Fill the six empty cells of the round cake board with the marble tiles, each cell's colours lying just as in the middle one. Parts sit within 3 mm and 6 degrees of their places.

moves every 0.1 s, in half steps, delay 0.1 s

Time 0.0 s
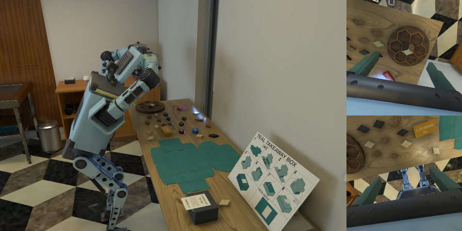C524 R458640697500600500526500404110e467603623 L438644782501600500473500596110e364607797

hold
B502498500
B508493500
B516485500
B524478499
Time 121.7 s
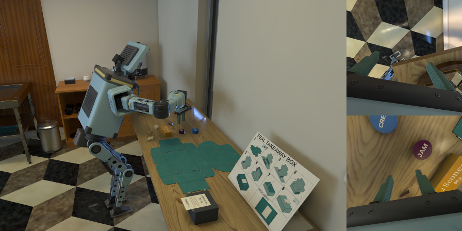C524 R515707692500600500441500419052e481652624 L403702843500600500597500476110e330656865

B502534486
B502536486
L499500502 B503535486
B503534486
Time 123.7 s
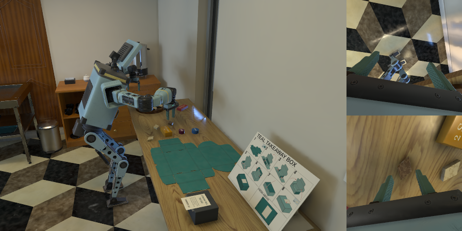C524 R497711712500600500433500426052e456653647 L402702874500600500594500466110e331656903

R500538500
R500532500
R500522500
R500512500
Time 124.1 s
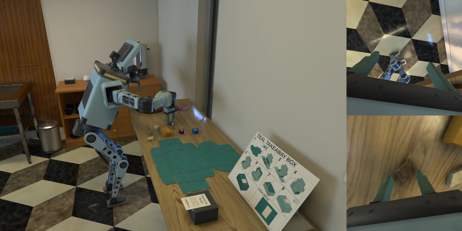C524 R497717712500600500433500426052e456655648 L402702874500600500594500466110e331656904

R500504500
hold
R500500500500500500460
R500500500500500500460
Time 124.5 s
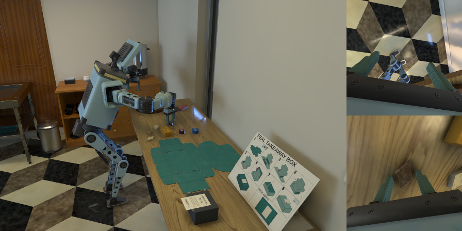C524 R497718712500600500433500426052e456655648 L402702874500600500594500466110e331656904

R500500500500500500460
R500500500500500500462
R500496500
R499480502
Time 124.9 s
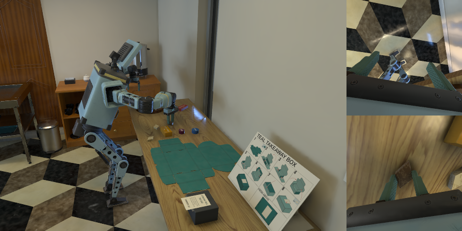C524 R497718712500600500433500426035e456655648 L402702874500600500594500466110e331656904

R496460505
R485448516500506500500
R471448531500514500500
R455462553500520500500
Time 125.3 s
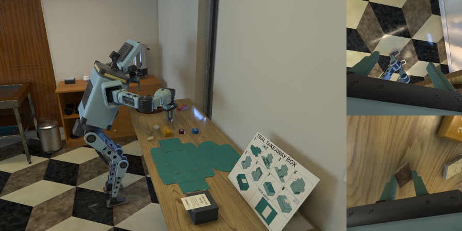C524 R493708716500600500429500430035e457653648 L402702874500600500594500466110e331656904

R443480569500526500500e527486531
R436492577500530500500e533482540
R434498578500530500500
R430500580502530501500
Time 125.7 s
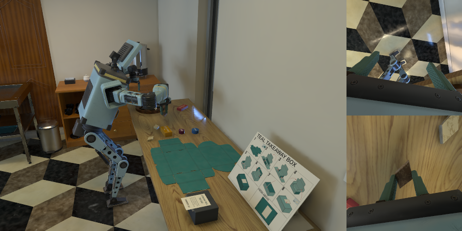C524 R480705732501600500416500446035e464650657 L402702874500600500594500466110e331656904

R431502578502530501500
R432498579500532500500
R434498581500532500500e540486583
R431500581502530501500e535482589
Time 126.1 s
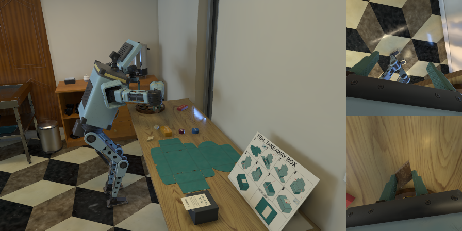C524 R465705749501600499405500467035e473648674 L402702874500600500594500466110e331656904

R432500579502530501500
R434500578500530500500
R434500578500530500500
R432500579502530501500
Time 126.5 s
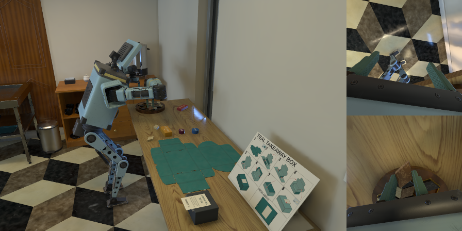C524 R450705767501600499401501489035e478646696 L402702874500600500594500466110e331656904

R434500578502532501500e503490605
R439502571500532500500e496488602
R447504560500528500500e492492584
R464508541502522501500
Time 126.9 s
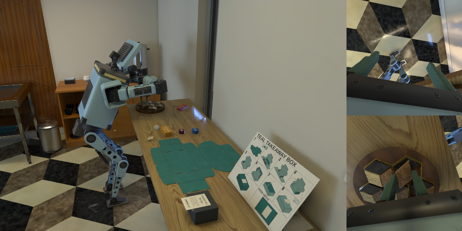C524 R436706783500600499401500512035e478644719 L402702874500600500594500466110e331656904

R483510522502518501500
R493510510500510500500
R498502503
hold
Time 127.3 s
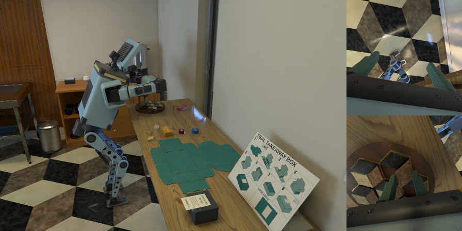C524 R433708786500600500402500520035e477645723 L402702874500600500594500466110e331655903

hold
hold
hold
R501510498500502500500
